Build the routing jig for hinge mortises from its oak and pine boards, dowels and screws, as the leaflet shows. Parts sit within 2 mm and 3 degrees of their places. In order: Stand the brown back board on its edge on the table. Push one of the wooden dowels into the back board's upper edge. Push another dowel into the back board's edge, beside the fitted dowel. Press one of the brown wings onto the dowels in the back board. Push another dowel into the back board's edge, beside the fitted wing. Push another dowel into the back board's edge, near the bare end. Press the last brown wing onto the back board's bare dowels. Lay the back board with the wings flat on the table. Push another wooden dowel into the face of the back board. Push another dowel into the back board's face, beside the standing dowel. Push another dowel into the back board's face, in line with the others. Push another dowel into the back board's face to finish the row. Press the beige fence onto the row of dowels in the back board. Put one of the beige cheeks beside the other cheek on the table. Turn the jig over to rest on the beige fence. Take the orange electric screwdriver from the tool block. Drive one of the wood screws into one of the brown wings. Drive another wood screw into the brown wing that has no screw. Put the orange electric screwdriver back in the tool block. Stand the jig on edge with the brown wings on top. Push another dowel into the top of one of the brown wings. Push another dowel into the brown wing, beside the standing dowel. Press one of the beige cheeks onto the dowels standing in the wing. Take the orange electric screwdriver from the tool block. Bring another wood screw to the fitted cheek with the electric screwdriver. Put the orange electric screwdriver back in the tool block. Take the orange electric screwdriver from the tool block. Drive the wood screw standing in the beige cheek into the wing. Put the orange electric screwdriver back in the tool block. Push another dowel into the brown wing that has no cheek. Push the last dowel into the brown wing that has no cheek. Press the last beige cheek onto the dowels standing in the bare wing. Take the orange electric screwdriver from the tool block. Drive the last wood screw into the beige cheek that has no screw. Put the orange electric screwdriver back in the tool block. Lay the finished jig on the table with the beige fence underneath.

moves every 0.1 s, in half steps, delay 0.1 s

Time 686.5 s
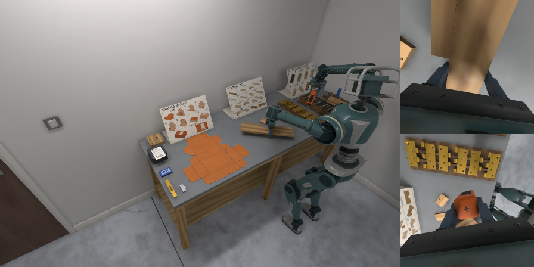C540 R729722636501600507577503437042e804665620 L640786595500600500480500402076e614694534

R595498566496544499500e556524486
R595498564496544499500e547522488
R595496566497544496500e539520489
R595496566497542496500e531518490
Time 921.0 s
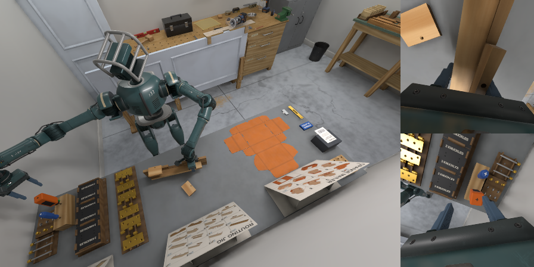C555 R269686301513598485442495418066e278662377 L468746353501600501479499598058e499659414

R464536486503544495500
R483544493501530498500
R493538496501516498500
R499522498500506500500
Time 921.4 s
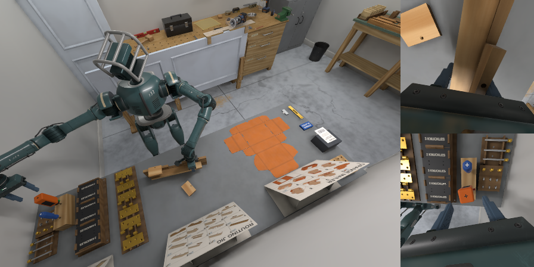C555 R262693298513598484421500438066e281662374 L468746353500600501479499598058e499659414

R502508499500502500500
hold
hold
hold
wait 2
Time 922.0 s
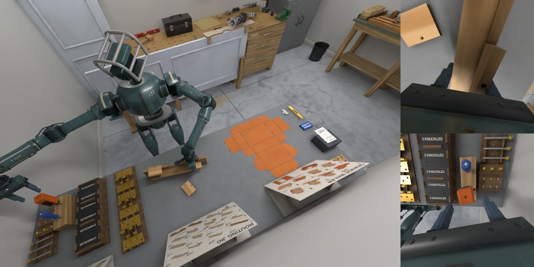C555 R262695298513598483420500440066e280663374 L468746353501600501479499598058e499659413

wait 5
R507518494498498501500
R513536488e495508510
R511550488498498501500e493512511
R507556494e488514514
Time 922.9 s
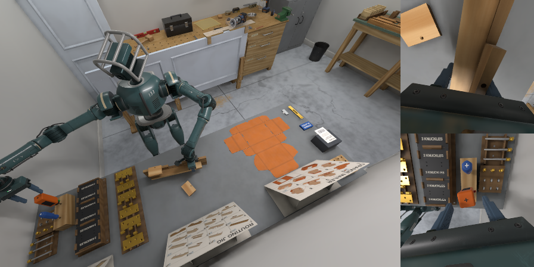C555 R264698297513598483421500439066e280664375 L468746353501600501479499598058e499659413

R502552499e487512512
R500538500
R499522498
hold
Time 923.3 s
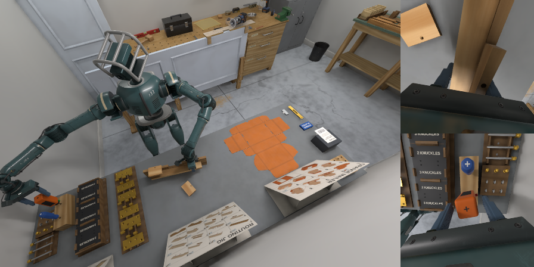C555 R265708296513598482421499438066e278666377 L468746353501600501479499598058e499659414

hold
R500498500498500501460
R500500500498500501460
R500500500500500500460
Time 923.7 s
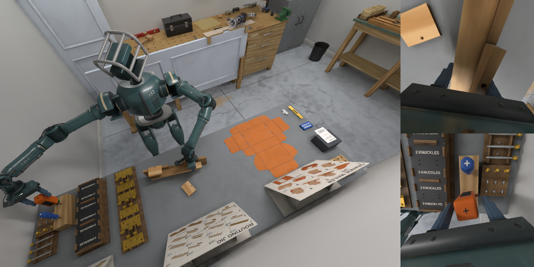C555 R265710296513598482421499438066e278667377 L468746353501600501479499598058e499659414

R500500500502500499460
R500500500500500500460
R500500500500500500490
R500500500500500500490
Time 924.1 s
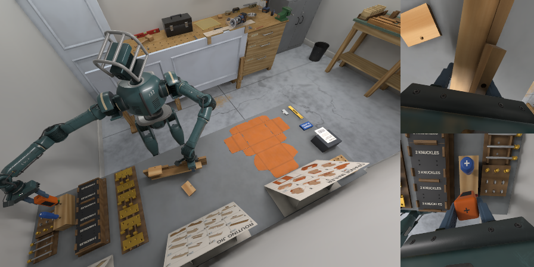C555 R265710296513598482421499438042e278667377 L468746353501600501479499598058e499659413

R500500500501500502490
hold
hold
hold
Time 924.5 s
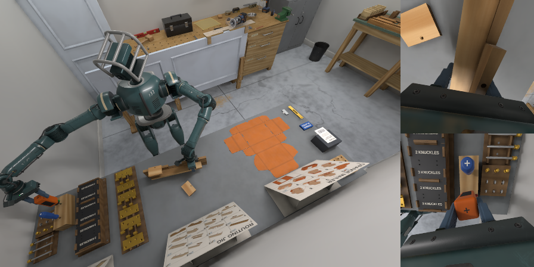C555 R265710296513598482421499438042e278667378 L468746353500600501479499598058e499659413

R500500500
hold
hold
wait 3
R499500502
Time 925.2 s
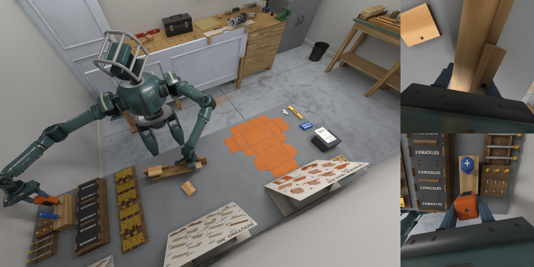C555 R265710296513598482421499438042e278667378 L468746353500600501479499598058e499659414

hold
hold
hold
hold
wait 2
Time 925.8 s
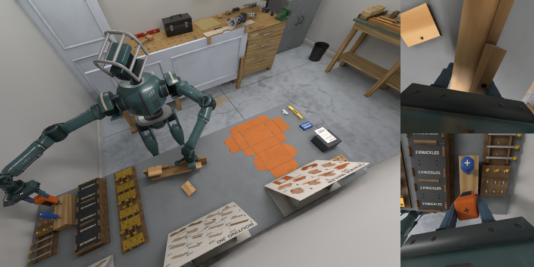C555 R265710296513597481421498438042e277667378 L468746353500600501479499598058e499659413

hold
L500502500500500500510
L500504500500500500504
L500502500
L496498499
L473498493
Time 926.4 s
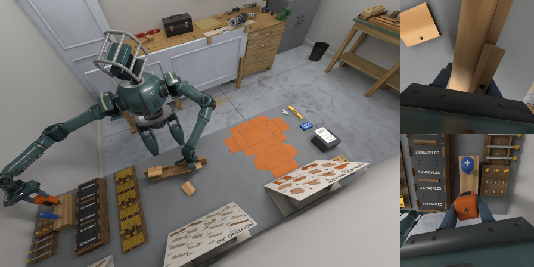C555 R265710296513597481421498438042e277667378 L469747353500600501479499598062e499659413

L445500489498500501500
L423500486498500499500
L416500483498500499500
L426500484
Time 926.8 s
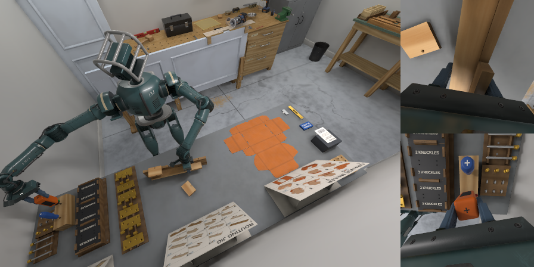C555 R265710296513597481421498438042e277667378 L459747351501600500479500598062e494660409

L447500489498500501500
L471500494
L489500497498500501460
L498500499500500500460
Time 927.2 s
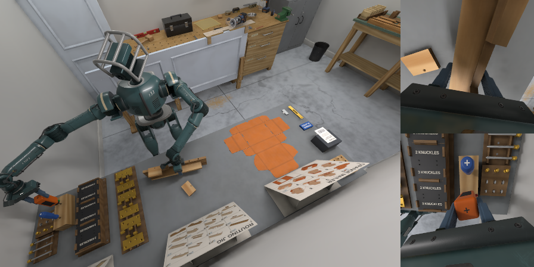C555 R265710296513597481421498438042e277667378 L447747349501600499479501598062e487660404

L498500499500500500460
L498500499500500500460
L498500499500500500460
hold
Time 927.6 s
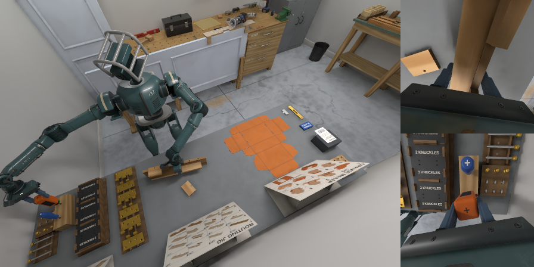C555 R265710296512597481421498438042e277667378 L447747348501600499479501598058e487660404

hold
L498500501498500501500
hold
hold
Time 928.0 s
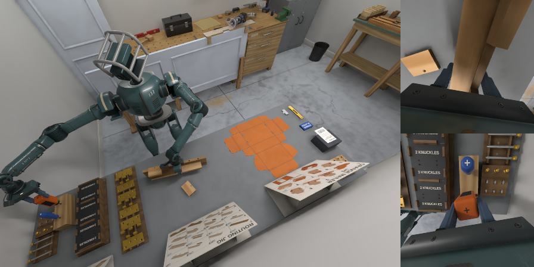C555 R265710296513597481421498438042e277667378 L447747348501600499479501598058e487660404

L498500499
hold
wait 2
R500474500 L498476499
R500444500 L498448501
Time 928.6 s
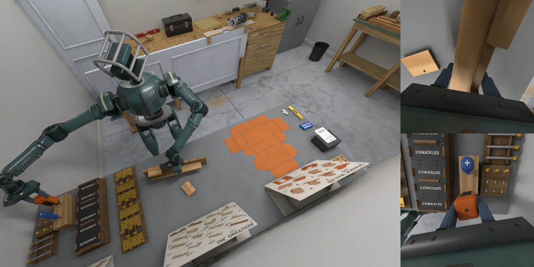C555 R265710296513597481421498438042e277667378 L447747348501600499479501598058e487660404

R501414502 L500416500
R501400502 L501404502
R513396500500494500500 L500404500
R530404495500488500500 L500414500
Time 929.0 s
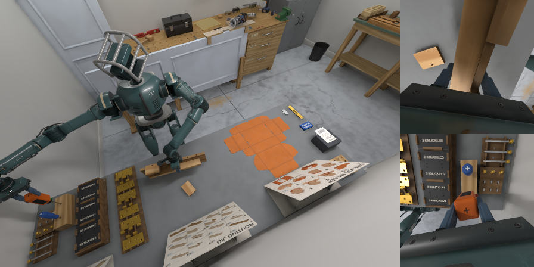C555 R265694296512598482421499438042e280663374 L446733348501600498479502598058e488653406

R561426488498484501500 L500430500
R587450484498482501500 L501446502
R601466482500482500500 L501468502
R601472482499482498500
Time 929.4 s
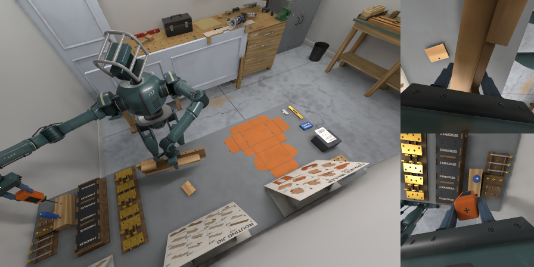C555 R276679294513598483428498431042e286657369 L446718348501600499479502598058e489646408

R593478485499484498500 L500498500
R583480486499486498500
R568482490500488500500
R552484493500492500500
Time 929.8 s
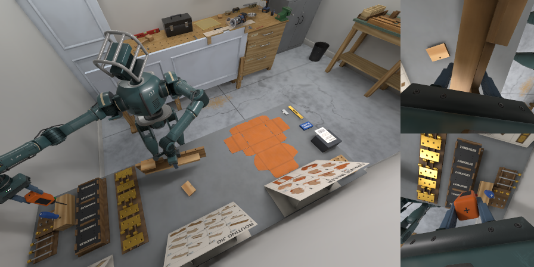C555 R296674291516598485437499423042e291656365 L446717348501600499479502598058e489645408

R528490496500496500500
hold
R499498502
hold
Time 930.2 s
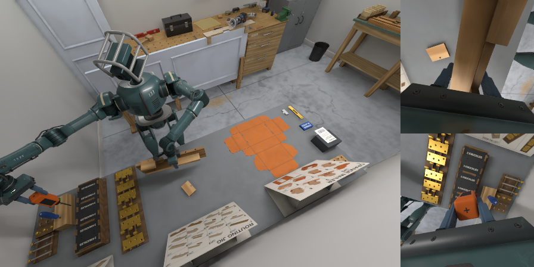C555 R303673290516598486440499420042e294656363 L447717348501600499479502598058e489645408

hold
hold
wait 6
B500502501
B500504503
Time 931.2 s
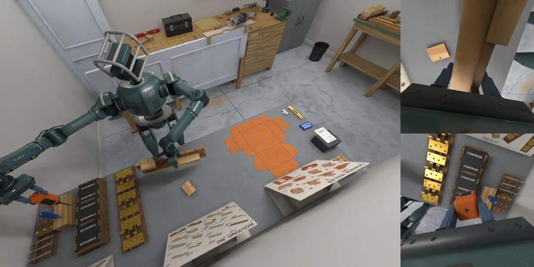C555 R303673290516598486440499420042e293656363 L446717348501600499479502598058e489645408

B500505505
B501506505
B501508506
B501509507
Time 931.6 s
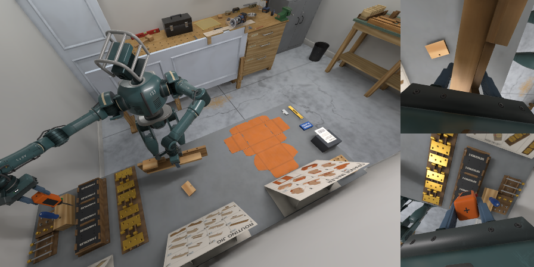C555 R307673290517598486441499420042e296656363 L450717350501600499478502598058e491645410

B500509508
B500510508
B501510509
B501511509
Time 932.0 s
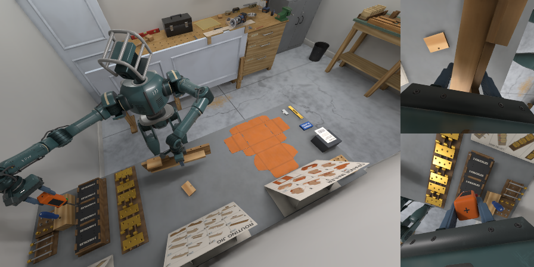C555 R313673289517598487442499418042e302656362 L455718352501600499476502597058e496645414

B501511509
B501510508
B501509508
B500509507
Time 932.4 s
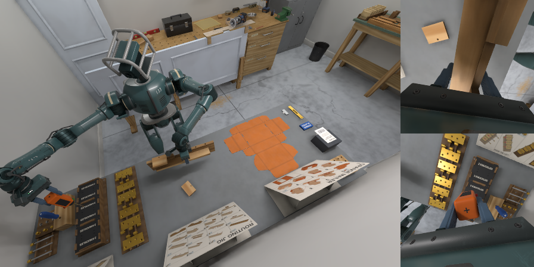C555 R323672289517598487445499417042e309656361 L463717355501600499473502596058e501645418

B500508507
B501507506
B501506505
B500504503
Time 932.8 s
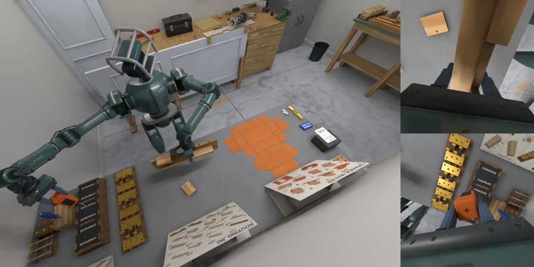C555 R330672289517598487446499416042e314656361 L468717358501600499471502596058e505645422

B500503502
hold
B500501501
B500502502
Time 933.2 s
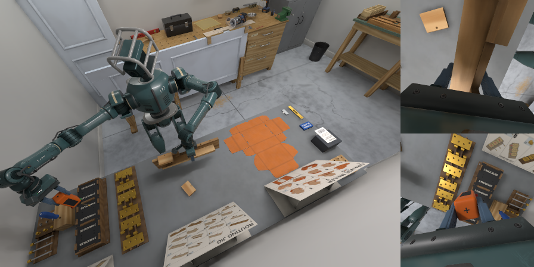C555 R332673289518598488447499415042e316656361 L470717359501600499471502596058e507645423

B500503503
L501494502 B500505504
B501506505
B501508506
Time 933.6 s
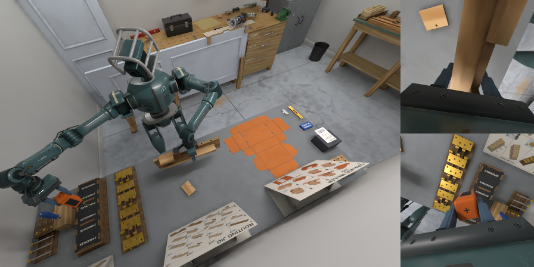C555 R334673289518598488447499415042e318656361 L472717360502600499470502595058e508645424

B501509507
B500510508
B500510509
B501510509
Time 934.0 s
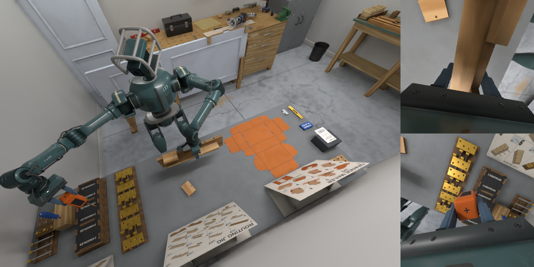C555 R341673289518598488449499414042e324656360 L477717363502600499468502595058e512645428

B501510508
B501510508
B501510508
B501510508
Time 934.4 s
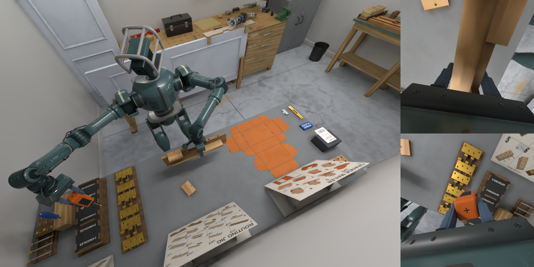C555 R350673289518598489451499413042e330656360 L484717367502600499466502594058e517645432

B500509508
B500508507
B500507506
B501506504
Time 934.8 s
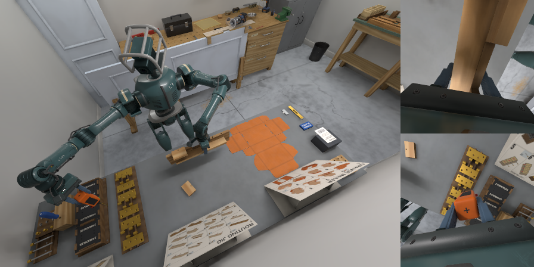C555 R357673289518598489453499412042e336656360 L490717370502600499463502593058e521645437

B501504503
hold
hold
B500501501
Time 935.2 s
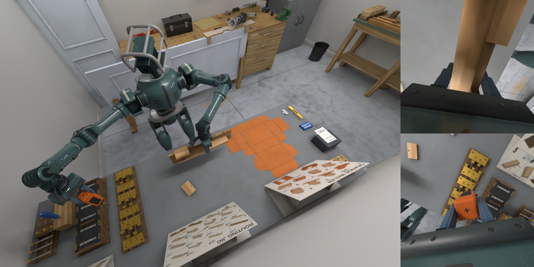C555 R361673290518598489454499411042e339656360 L492717372501600499463502593058e523645438

B500503502
B500504504
B500505505
B500507506
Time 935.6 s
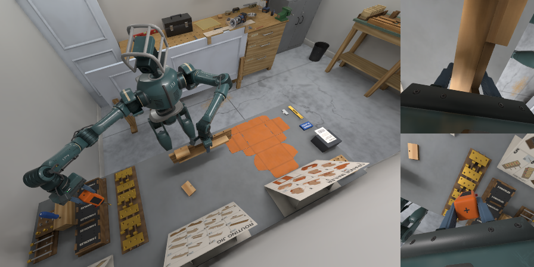C555 R362673290519598489455499411042e340656360 L494717373502600499462502593058e524645439

B501508506
B501509507
B501510508
B500510508
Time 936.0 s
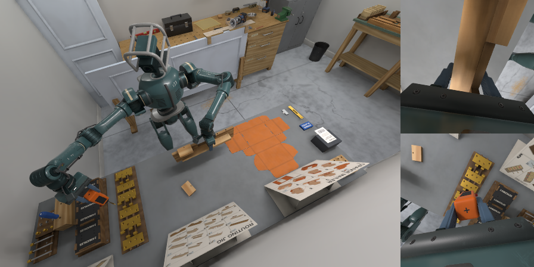C555 R368673290519598490456499410042e345656360 L498717376502600499460502592058e528645443

B501510509
B501511509
B501511509
B500510508
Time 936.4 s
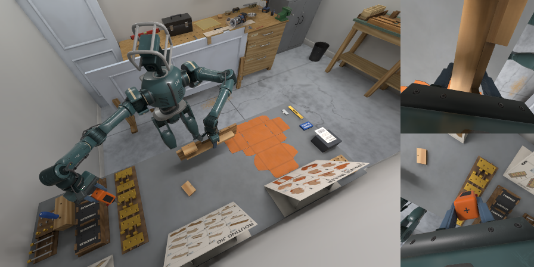C555 R377673291519598490459499409042e352656361 L504717380502600499458502591058e532645448

B500509508
B501509507
B501508506
B501507505
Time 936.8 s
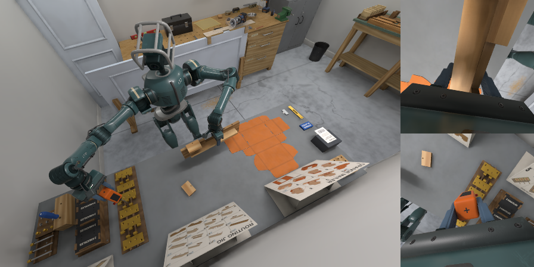C555 R385673293519598490461499408042e358656361 L510717384502600499456502590058e536645453

B500505505
B500504504
hold
hold
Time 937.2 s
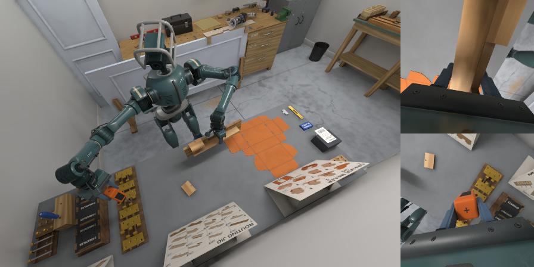C555 R389673293519598491462499407042e362656362 L513717387502600499455502589058e539645456

B500501501
B500502502
B500504503
B501506504
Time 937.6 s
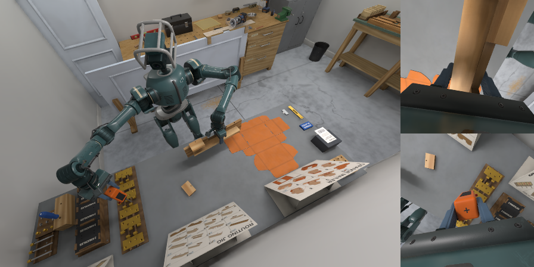C555 R390673293520598491462499407042e362656362 L514717387502600499454502589058e539645456

B501507506
B501508507
B500509507
B500510507
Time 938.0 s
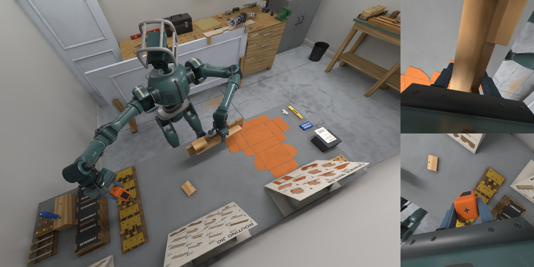C555 R396673294520598491464499407042e367656362 L518717390502600499453502588058e542645460

B501510508
B501510509
B501510509
B501510509
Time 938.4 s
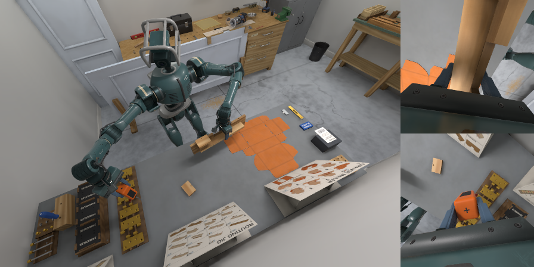C555 R403673296520598492466499406042e373656363 L523717394502600499451502587058e546645465

B501510508
B500510508
B500509507
B500507506
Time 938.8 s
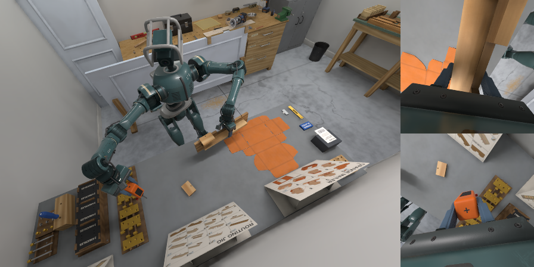C555 R412673298520598492468499405042e379656364 L529717399502600499449502586058e550645470

B501506505
B501505504
B500504503
hold
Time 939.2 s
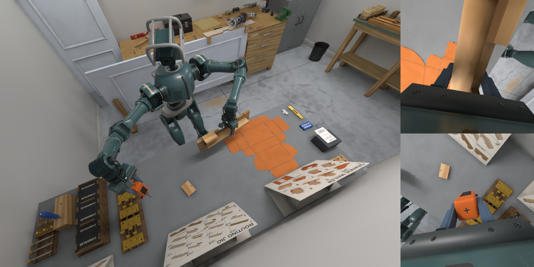C555 R417673299520598492470499405042e383656365 L533717402502600499447502585058e552645473

hold
B501501501
B501503503
B500504504
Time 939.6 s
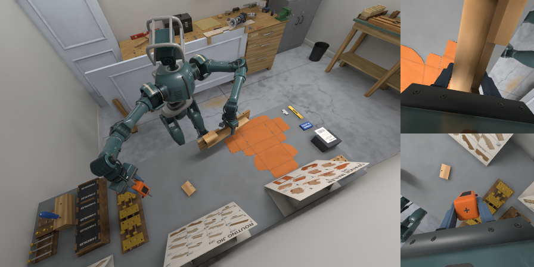C555 R417673300520598492470499405042e384656365 L533717403502600499447502585058e552645474

B500506505
B500507505
B501508506
B501509508
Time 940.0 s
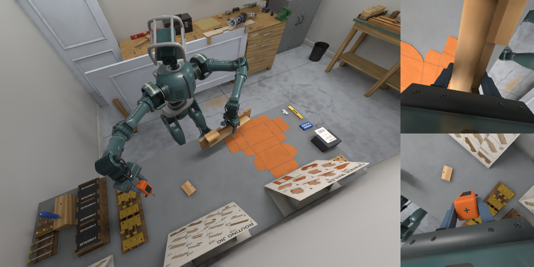C555 R421673301520598493471499404042e388656366 L535717405502600499446502584058e554645477

B501510509
B501510509
B501510508
B500511508
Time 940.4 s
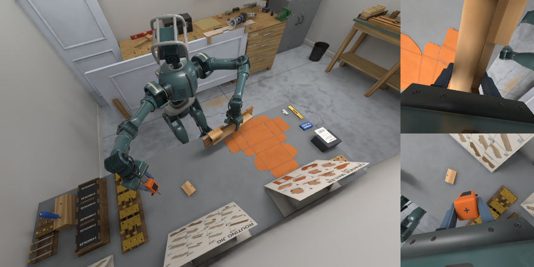C555 R430673303520598493474499403042e394656367 L541717411502600499444502583058e558645482

B500511508
B501510509
B501509508
B501509507
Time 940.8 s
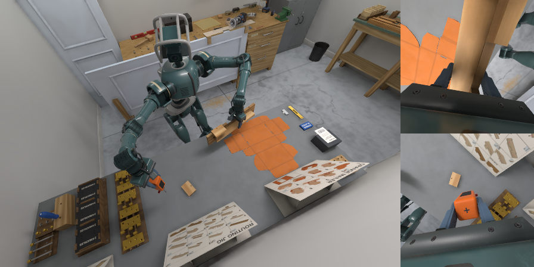C555 R438672306521598494476499403042e400656369 L546717416502600499442502581058e561645488

B500508506
B500506505
B500505504
B501503503
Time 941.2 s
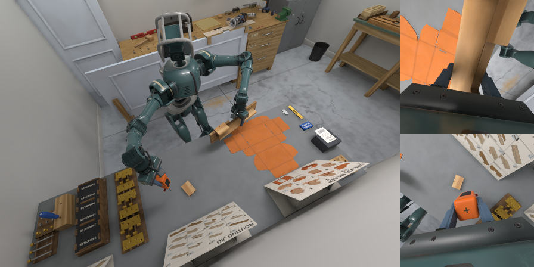C555 R444672308521598494478499402042e405656370 L550717420502600499440502580058e564645493

hold
B500501501
B500502501
B500503502
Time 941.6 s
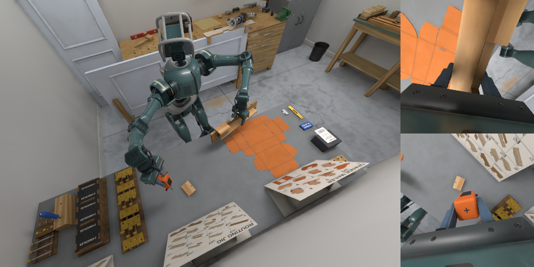C555 R445673308521598494479499402042e406656371 L552717421502600499440502580058e565645494

B500504504
B500506505
B501507506
B501508506
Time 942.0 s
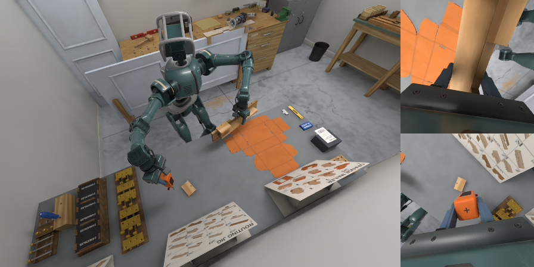C555 R448673309521598494480499402042e409656371 L553717423502600499439502579058e566645496

B501509507
B500510508
B500510509
B501510509
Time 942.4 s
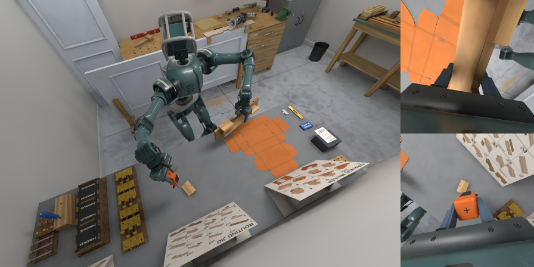C555 R455673312521598495482499402042e414656373 L558717428502600499438502578058e568645501

B501511509
B501511509
B501510508
B501509507
